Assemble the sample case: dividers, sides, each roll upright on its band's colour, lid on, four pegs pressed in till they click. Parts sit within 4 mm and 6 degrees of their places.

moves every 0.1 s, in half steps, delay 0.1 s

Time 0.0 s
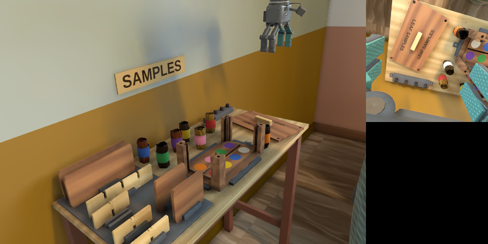C524 R582549510500600500432500427112e586447398

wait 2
R497504498498500499500
R491512495498500496500e502500507
R485520493496498495500e507498511
R481524493496498492500e509498515
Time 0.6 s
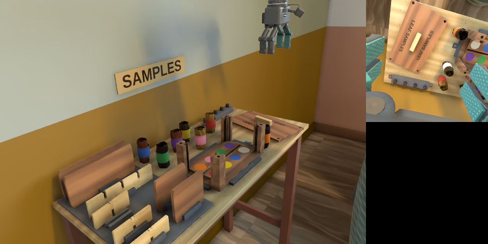C524 R580550509501600499432500427112e586447398

R476530489495498491500e509498517
R468536486496496489500e511498521
R462540483497494488500e516496525
R455540480497494488500e516496528
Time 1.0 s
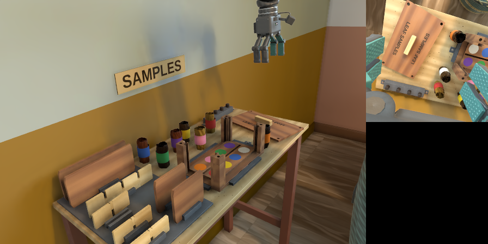C524 R574559506511599496435504424112e588447404

R449540478499492489500e518498532
R440542476501490488500e521498534
R432538473503490490500e525498537
R428534469506488492500e525498537
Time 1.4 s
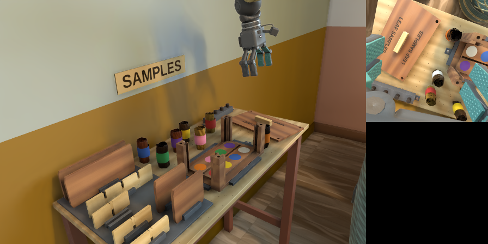C524 R563566502519598496440509421112e591446409

R420528466508486496500e527498536
R413522463510486500500e531498539
R405514459513486503500e532500540
R399506454512484507500e531500542
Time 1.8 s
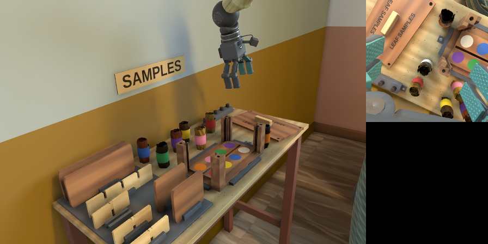C524 R545572494522597505448516416112e596446416

R395502446508476509500e527504544
R393502435501464508500e519510550
R398504423491450505500e512518557
R405504417483442502500e505524562
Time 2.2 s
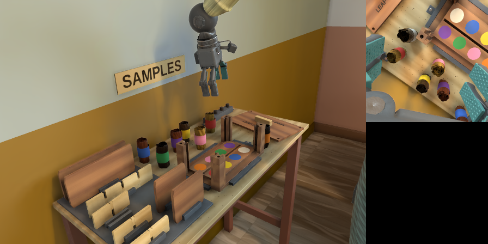C524 R523573482516598513466518408112e600447425

R412498417482440501500e502526562
R421492419483442502500e502528560
R429484425486444505500e504526556
R439480432487450507500e505526552
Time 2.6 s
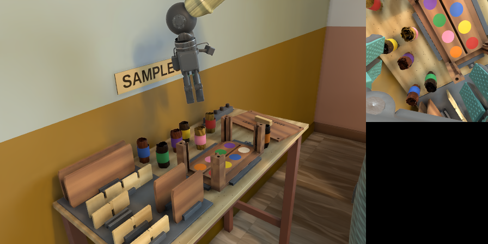C524 R503571462510599508514506401112e600454439

R448476440488454506500e503524548
R455474447489460507500e504524544
R464474455491466505500e503522538
R470474464494470505500e503520532
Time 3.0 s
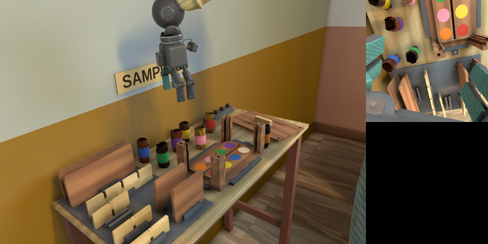C524 R494566452504600503540501408112e601457446

R475478470495476506500e503516525
R482482478496482505500e504512521
R489486484498488503500
R495492491499494502500
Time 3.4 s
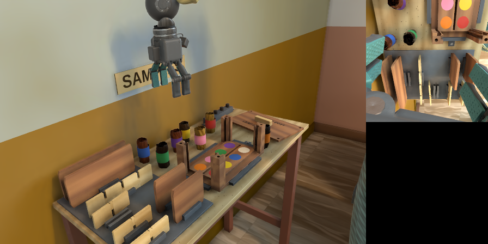C524 R489562446501600501554500416112e601461452

R496498495499498502500
hold
hold
hold
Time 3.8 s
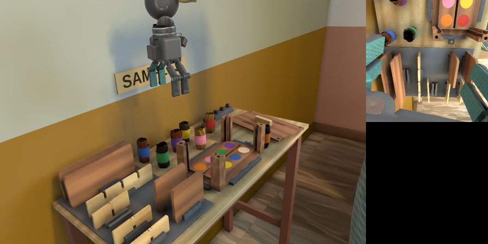C524 R488561446500600500556500417112e601461452

R491514493500496500460
R478530486500494500460
R463550476498490499460
R453562469500486500466
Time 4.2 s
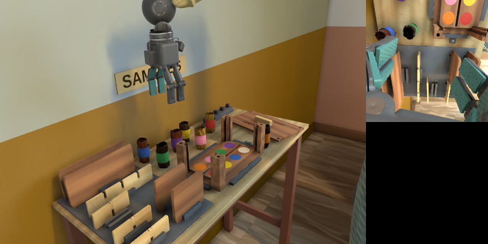C524 R484567443500600500560500420068e595464452

R450570466500486500500
R450572464500486500500e430540499
R447572464500484500500e430544499
R447572464500484500500e431544495
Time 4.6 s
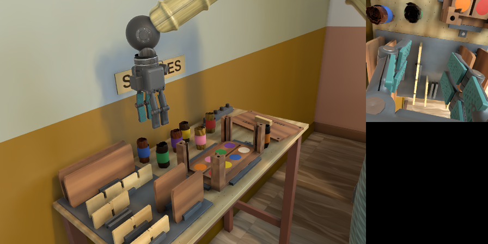C524 R475580436501600500567499426056e584470452

R449570465500486500500e433544491
R453566466500486503500
R464552475500488503500
R475536483499492502500
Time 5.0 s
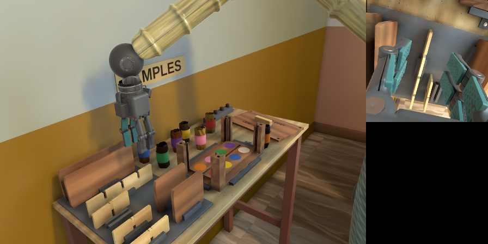C524 R464595429501600500575499434056e569479450

R487516490
R495506496
R500498500
hold
